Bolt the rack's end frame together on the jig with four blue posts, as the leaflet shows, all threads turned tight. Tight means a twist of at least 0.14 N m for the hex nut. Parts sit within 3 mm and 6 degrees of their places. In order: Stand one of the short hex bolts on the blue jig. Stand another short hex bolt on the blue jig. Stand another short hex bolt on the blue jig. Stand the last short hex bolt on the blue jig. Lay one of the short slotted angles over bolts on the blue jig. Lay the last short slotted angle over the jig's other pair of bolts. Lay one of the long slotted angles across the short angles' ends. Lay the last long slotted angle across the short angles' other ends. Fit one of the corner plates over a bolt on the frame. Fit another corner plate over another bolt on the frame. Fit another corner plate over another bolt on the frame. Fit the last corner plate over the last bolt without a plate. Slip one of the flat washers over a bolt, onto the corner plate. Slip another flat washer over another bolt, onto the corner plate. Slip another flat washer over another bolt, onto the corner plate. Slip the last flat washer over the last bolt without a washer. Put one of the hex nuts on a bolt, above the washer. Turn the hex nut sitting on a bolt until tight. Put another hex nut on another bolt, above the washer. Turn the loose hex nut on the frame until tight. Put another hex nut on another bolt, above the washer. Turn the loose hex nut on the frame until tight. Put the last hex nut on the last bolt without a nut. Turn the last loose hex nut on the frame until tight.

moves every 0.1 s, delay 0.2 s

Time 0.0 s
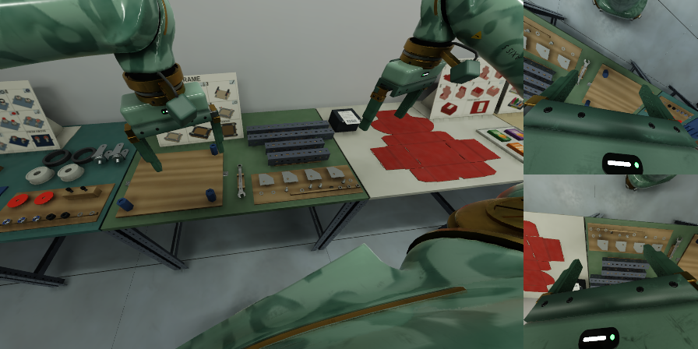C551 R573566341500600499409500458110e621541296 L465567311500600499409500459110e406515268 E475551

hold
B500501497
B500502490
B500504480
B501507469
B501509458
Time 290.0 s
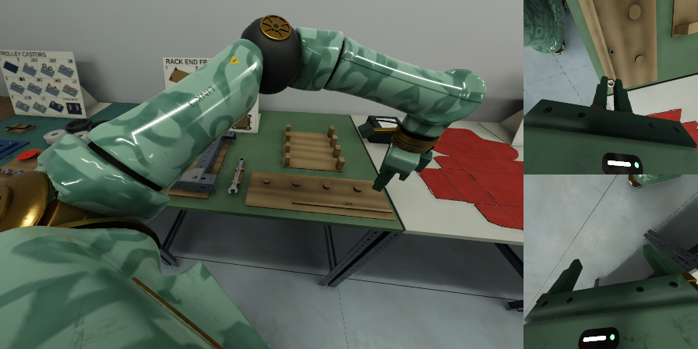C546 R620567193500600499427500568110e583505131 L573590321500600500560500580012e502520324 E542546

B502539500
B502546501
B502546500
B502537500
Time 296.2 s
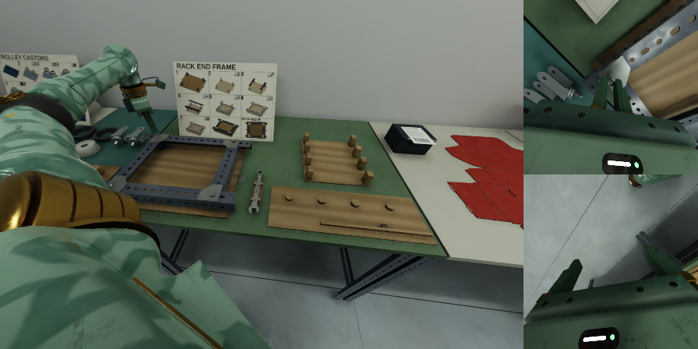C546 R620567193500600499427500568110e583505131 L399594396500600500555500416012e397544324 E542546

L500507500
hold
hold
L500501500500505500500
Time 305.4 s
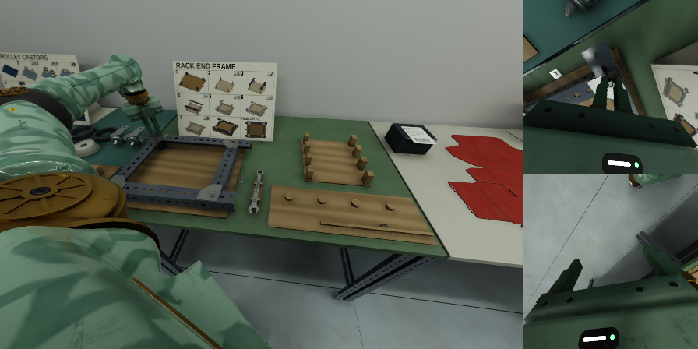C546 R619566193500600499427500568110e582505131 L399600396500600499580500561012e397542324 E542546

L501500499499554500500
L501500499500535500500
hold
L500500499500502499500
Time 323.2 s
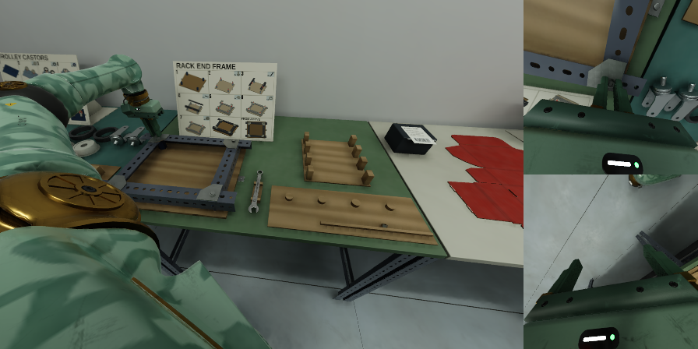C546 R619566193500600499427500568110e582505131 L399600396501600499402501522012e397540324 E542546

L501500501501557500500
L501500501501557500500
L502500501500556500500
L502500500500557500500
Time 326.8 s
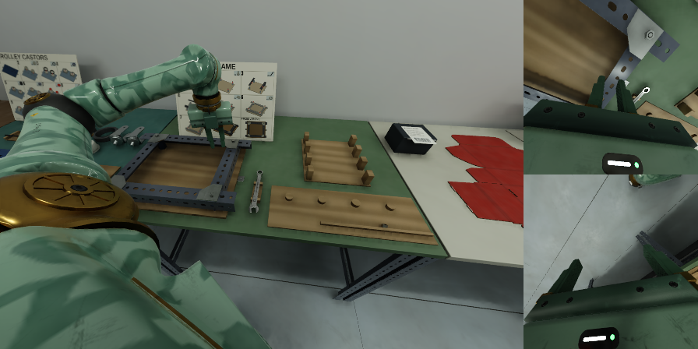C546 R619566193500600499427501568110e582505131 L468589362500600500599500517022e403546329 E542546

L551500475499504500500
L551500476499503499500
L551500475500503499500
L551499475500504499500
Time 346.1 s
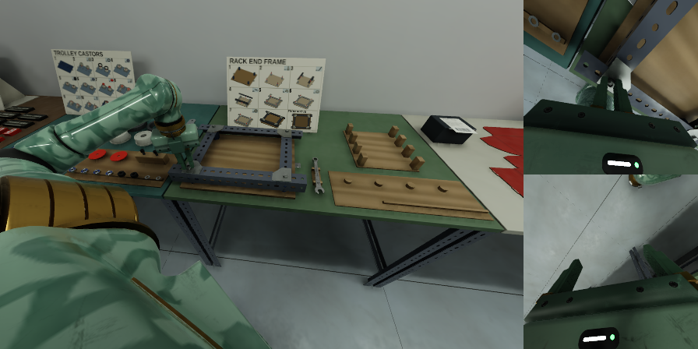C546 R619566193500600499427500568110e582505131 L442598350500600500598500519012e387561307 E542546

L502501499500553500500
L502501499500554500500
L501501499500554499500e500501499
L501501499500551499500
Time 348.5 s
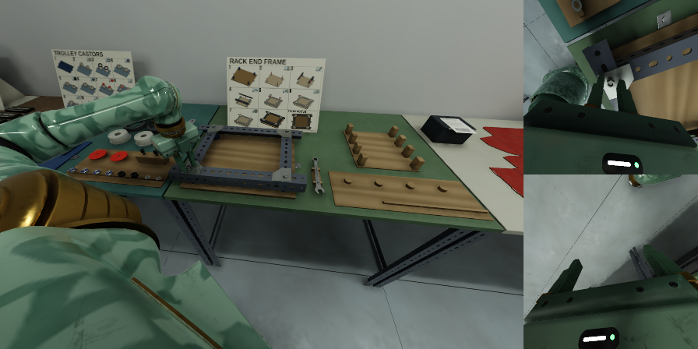C546 R619566193500600499427500568110e583505131 L443599350500600500560500580023e385552306 E542546

L499500500500442500500e498496499
L499500499500442500500
L500500499500442500500
L500500500500442500500e499494500
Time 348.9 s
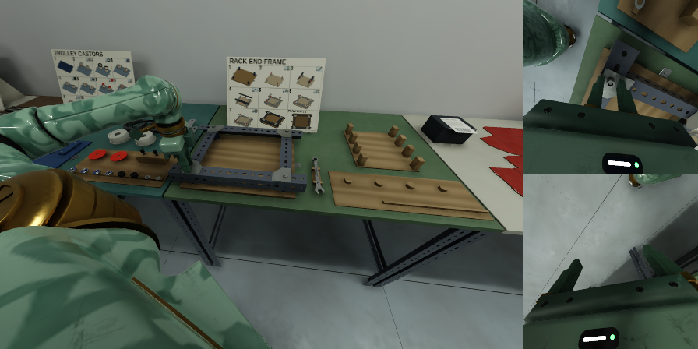C546 R619566193500600499427500568110e582505131 L443599350500600500480500598023e384549306 E542546

L500499500500442499500
L500499500500443499500e500496500
L500500499500442499500
L500500500500442500500e499495500
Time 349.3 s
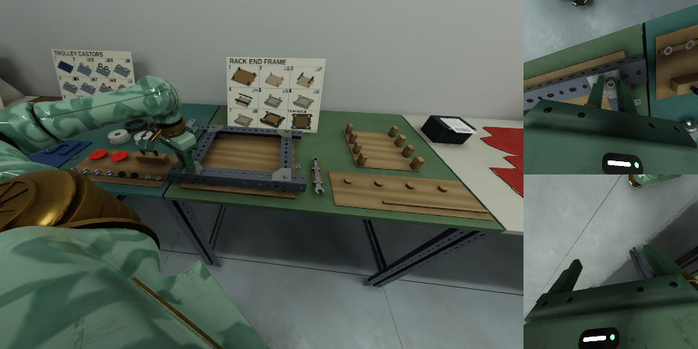C546 R619566193500600499427500568110e583505131 L443599350500600500414500551023e384546306 E542546

L499499500500442500500
L499499500500442499500e501495500
L500500500500443499500
L501500500500446499500e500496500
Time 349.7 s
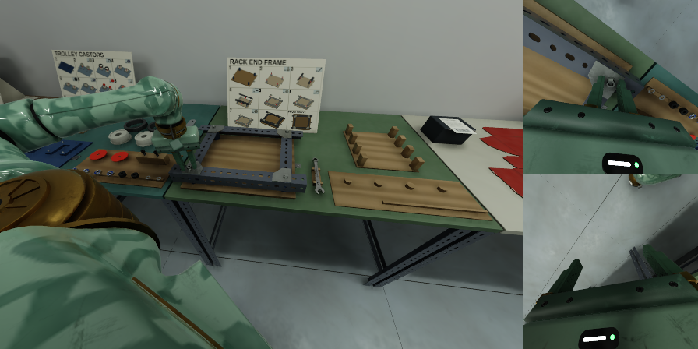C546 R620567193500600499427500568110e583505131 L443600350500600500405500470023e384544307 E542546

L500499500500466500500
L499499499500487500500
hold
hold
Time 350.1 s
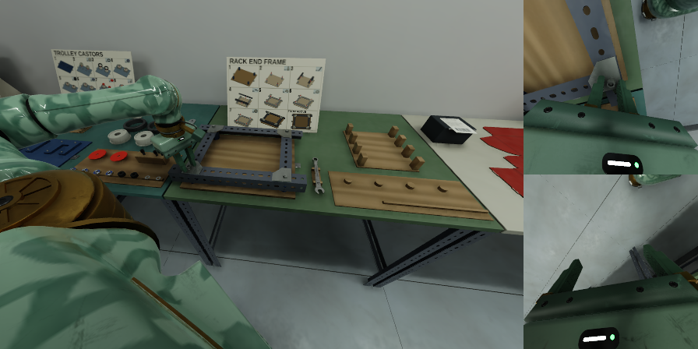C546 R619566193500600499427500568110e583505131 L443599350500600500440500420023e384541307 E542546

L500500500500512500486
L500500500500525500500
L500500500500540500500e500506500
L500500500500551500500
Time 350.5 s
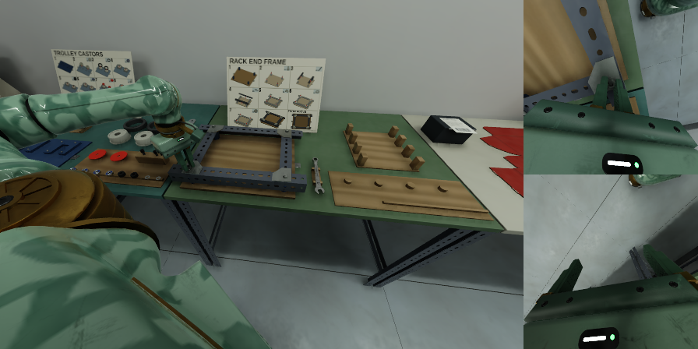C546 R619566193500600499427500568110e583505131 L443599350500600500432500427012e384541307 E542546

L500500500500556500500
L500500500500556500500e500506500
L500500500500557500500
L500500500500557500500e500508500
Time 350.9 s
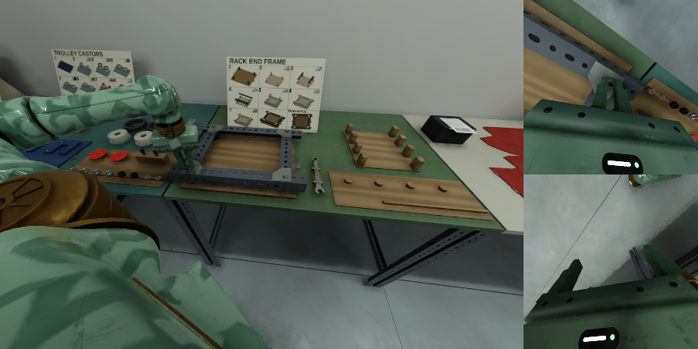C546 R619566193500600499427500568110e582505131 L443599350500600500400500490012e384543307 E542546

L500500499500557501500
L500500499501557501500
L500500500500557500500e500507500
L500500500500557500500
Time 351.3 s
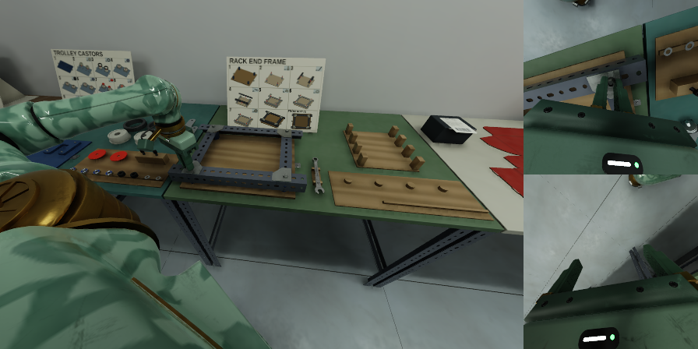C546 R619566193500600499427500568110e582505131 L443599350500600500426500567012e384546306 E542546

L500500500500557500500e500509501
L500500499501557500500
L500500500500557500500
L500500500500557501500e501506500
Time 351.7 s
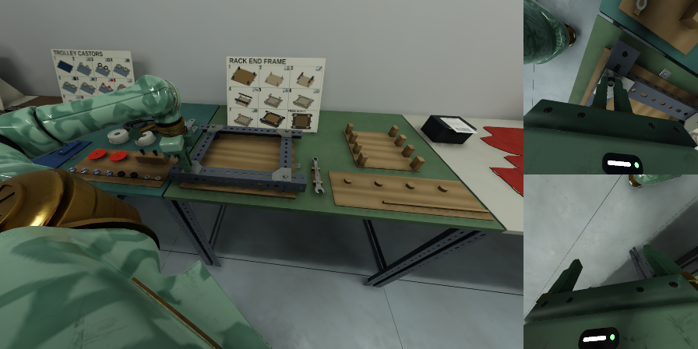C546 R619566193500600499427500568110e582505131 L443599350500600500499500600012e384549306 E542546

L500500500500557501500
Re500501500 L500500499501557500500e501510499
L500500499501557499500
L500500499500557499500e501508499
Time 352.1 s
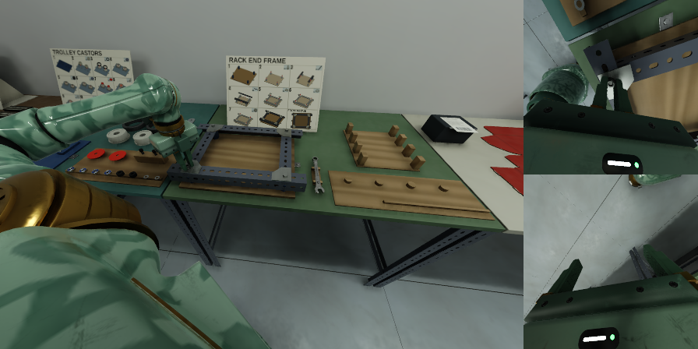C546 R619565192500600499427500568110e582504131 L442598349499600499573501569012e384550306 E542546

L501501500500557500500e503510501
L501501500500557501500
L500501499500556500500e502509500
L500501499500557500500
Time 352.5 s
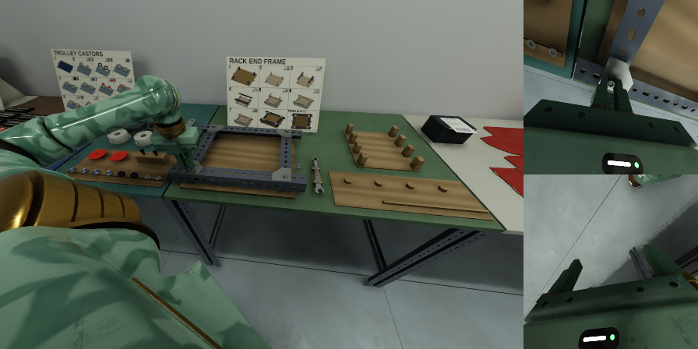C546 R619566193500600499427500568110e583505131 L443599350500600500600500493012e385555307 E542546

L501501499500557500500e502513499
L501501499500553500500
L501501499500534499500
L501501499500514499500
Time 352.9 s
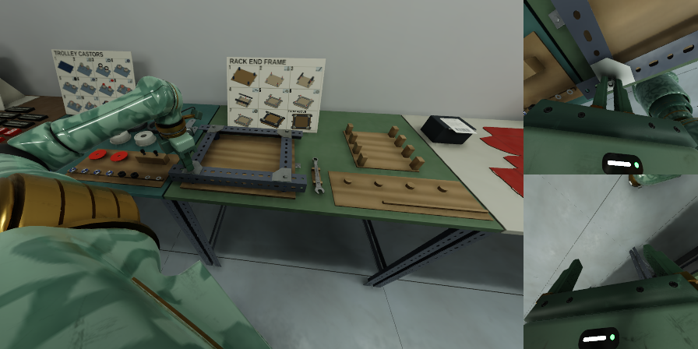C546 R619566193500600499427500568110e583505131 L443599350499600500563501422012e386558307 E542546

hold
hold
L500500499499488499511
L500500500499474499500e499496500
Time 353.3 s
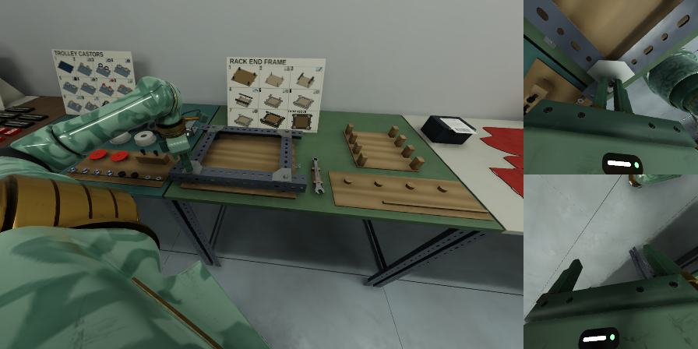C546 R619566193500600499427500568110e583505131 L443599350500600501545501411012e386560307 E542546

L500499500500459500500
L500499500500448500500e498492500
L500499500500443500500
L500499500500442499500e499493500
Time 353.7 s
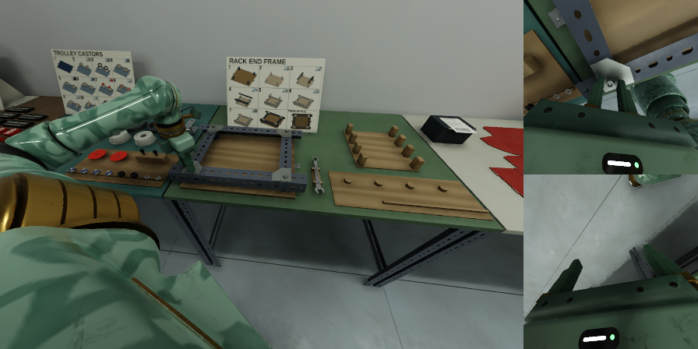C546 R619566193500600499427500568110e582505131 L443599350500600500578500438023e386558306 E542546

L500500500500442500500
L499500500500442500500e499494500
L499499500500442500500
L500499499500442499500
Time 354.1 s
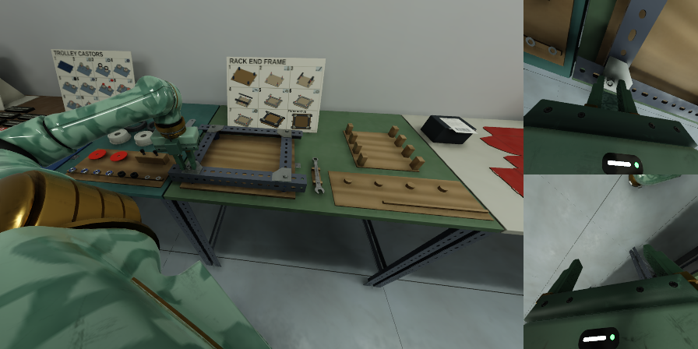C546 R619566193500600499427500568110e583505131 L443599350500600500599500517023e385554306 E542546

L500500499500443499500e499493499
L500500500499443500500
L500499500499442500500e500494501
L500499500500442500500
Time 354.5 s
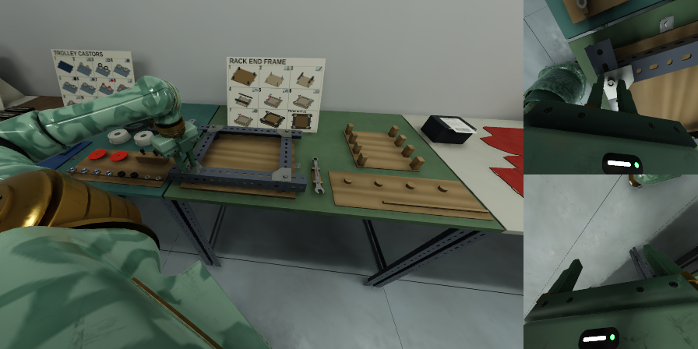C546 R619566193500600499427500568110e582505131 L443599350500600500554499584023e384551306 E542546

L499500500500442500500e498496499
L499500500500442499500
L500499500500442499500
L500500499500443500500e501494501
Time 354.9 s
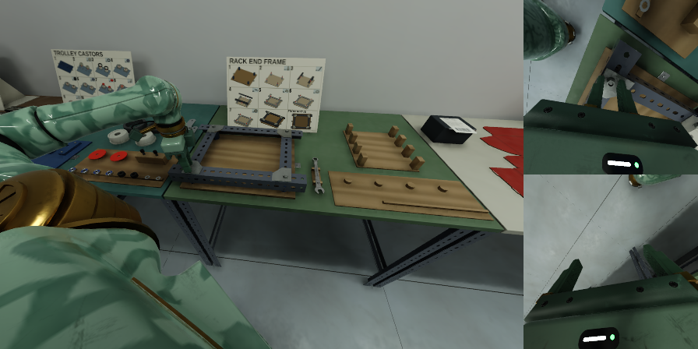C546 R619566193500600499427500568110e583505131 L443599350500600500473500596023e384548307 E542546

L500499500500443500500
L500499500500442499500e500496500
L500499500500442499500
L500500499500443499500e501495501
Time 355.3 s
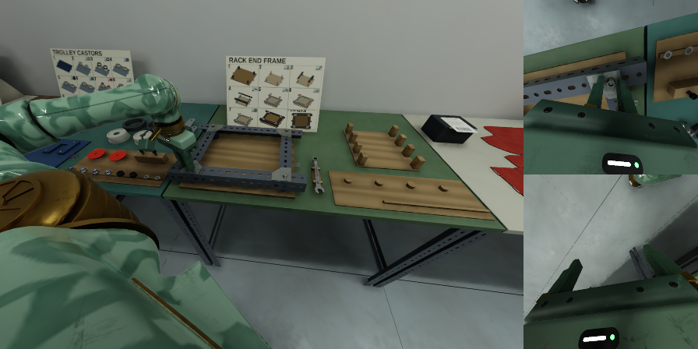C546 R619565192500600499427500568110e582505131 L442598349500600500410500545023e384545306 E542546

L500500499499443499500
L500499500500443499500e501495500
L499499500500442500500
L499500500500446500500e501496501
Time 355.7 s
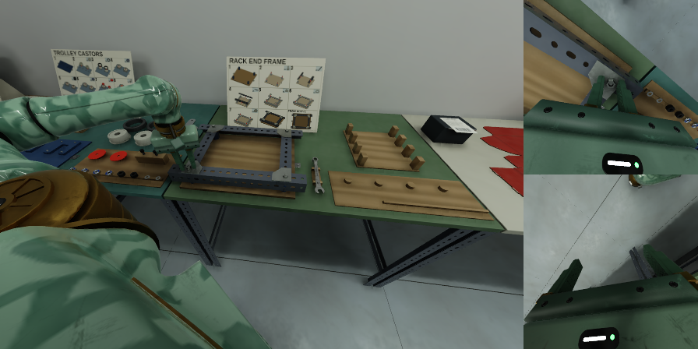C546 R619566193500600499427500568110e582505131 L443599350500600500407500464023e384543306 E542546

L500500500500465500500
hold
L500499500500498499500
hold
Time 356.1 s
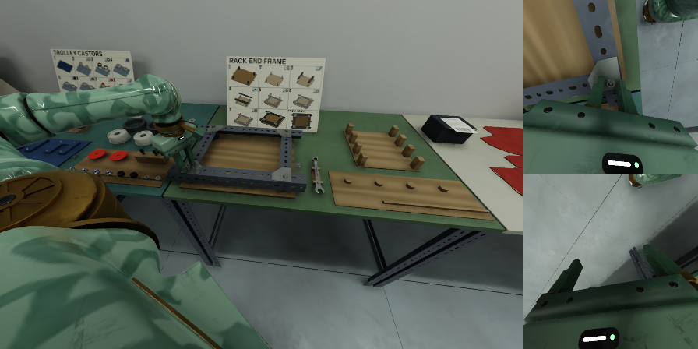C546 R619566193500600499427500568110e582505131 L442599349500600500446500416023e384541306 E542546

L500500500500500500500
L500500499
hold
L499499500500502500486
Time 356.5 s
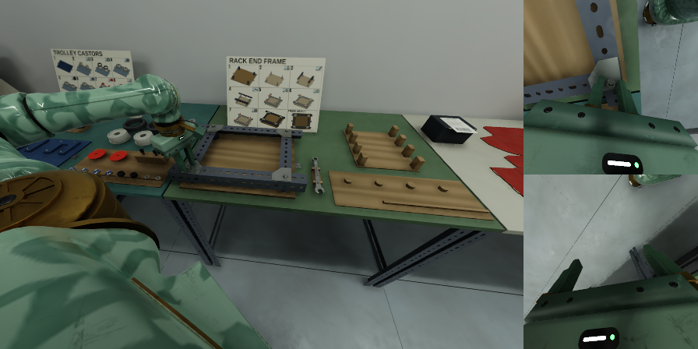C546 R619566193500600499427500568110e582505131 L443599350500600500446500416023e384541306 E542546

L499500500500512500500
L500500500500524500500
L500500499500539500500e500505500
L500499500500551500500
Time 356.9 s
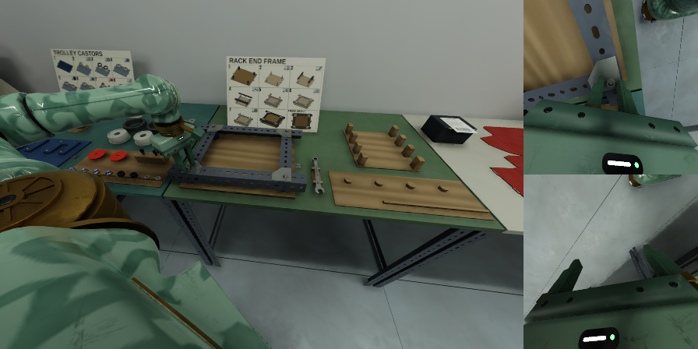C546 R619566193500600499427500568110e582505131 L442599350500600500437500423023e384541306 E542546

L500500500500557500500e501507501
L500500500500558500500
L500500500501558500500
L500500500501557500500e500507500
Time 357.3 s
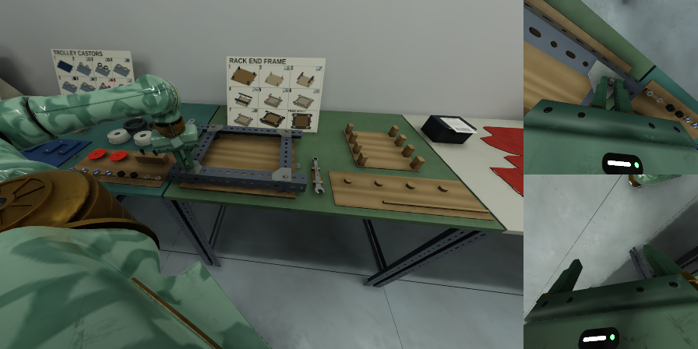C546 R619566193500600499427500568110e582505131 L442599350500600500401500485013e384542306 E542546

L500500499501558501500
L500500500500558501500e500507501
L500500500500558501500
L500500500500558500500e500508500
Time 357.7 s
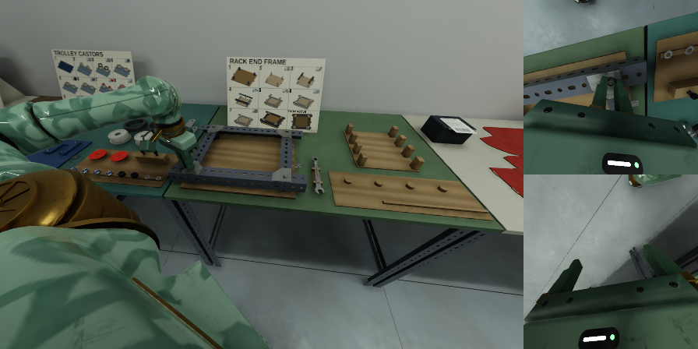C546 R619566193500600499427500568110e583505131 L443599350500600500422500563013e384546306 E542546

L500500500500558500500
L500500500500557500500
L500500500501557501500e500507501
L500500500501557500500
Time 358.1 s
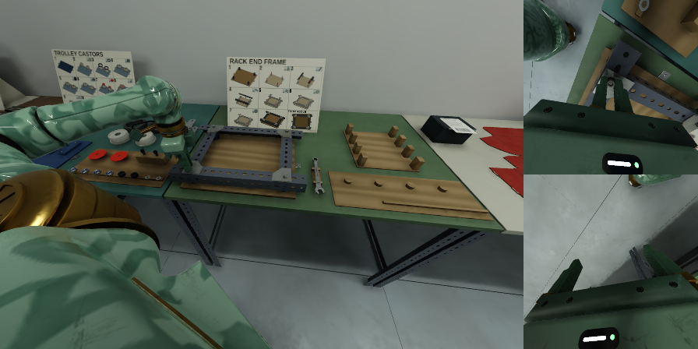C546 R619566193500600499427500568110e583505131 L443599350500600499495501600013e384548307 E542546

Re500501500 L500500500501557500500e500509499
L500500500500558500500
L500500500500558500500e502510500
L500500500500557500500
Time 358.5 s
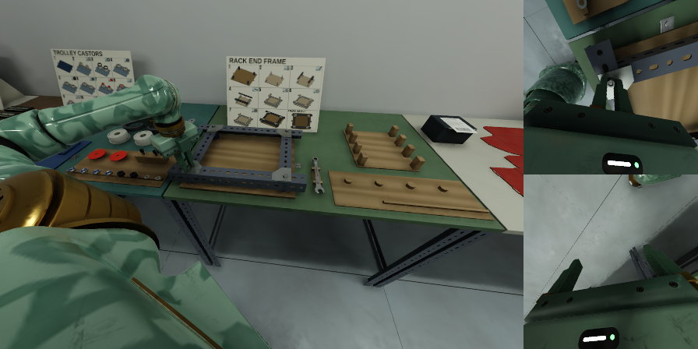C546 R619566193500600499427500568110e582505131 L442599350500600500570500571013e384551306 E542546

L500500500501557500500
L500500499501558500500e501508499
L501500499500558500500
L501500500500558500500e502511500
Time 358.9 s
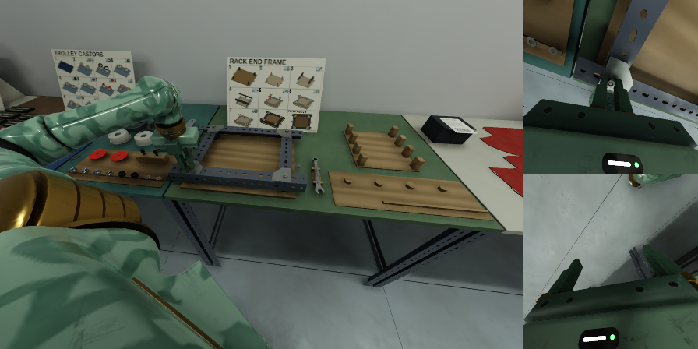C546 R619566193500600499427500568110e583505131 L443599350500600500600500495013e385554307 E542546

L501501499500558500500
L501501499500554499500e502511499
L500501499499535500500
hold
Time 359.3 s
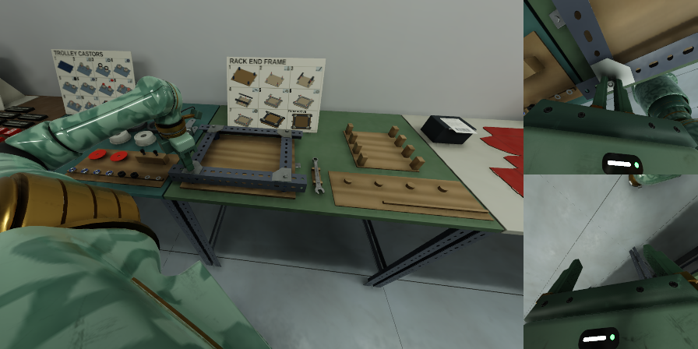C546 R619566193500600499427500568110e583505131 L443599350500600501564501423012e386558307 E542546

hold
hold
L500500499500488499511
L500499499500475499500e499497499
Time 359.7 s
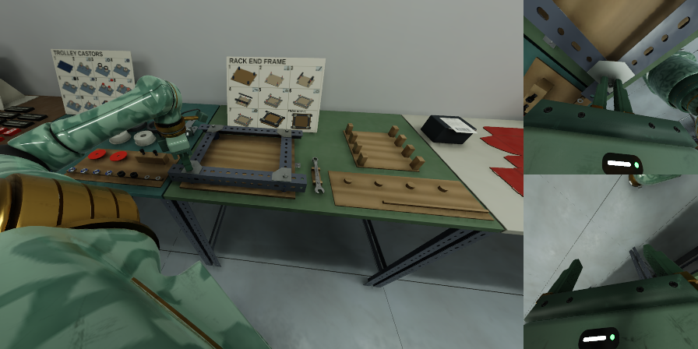C546 R619566193500600499427500568110e582505131 L442599350500600500546500411012e386559307 E542546

L500499499500459500500
L500499500500449500500e499491501
L500500500500443500500
L499499500500442499500e499492500
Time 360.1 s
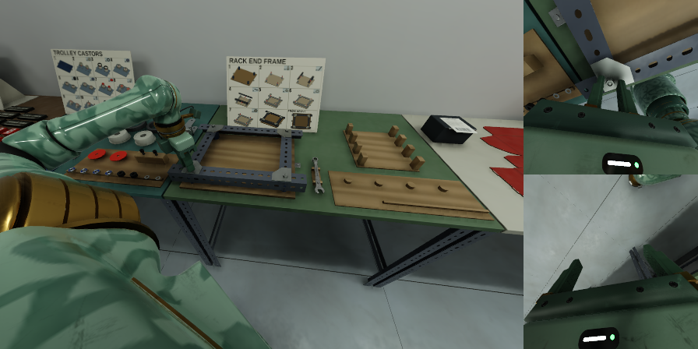C546 R619566193500600499427500568110e582505131 L443599349500600500579500439023e385557306 E542546

L499499500500442499500
L500499500500442500500e499494500
L500500500499443500500
L500500500499442500500e499493501
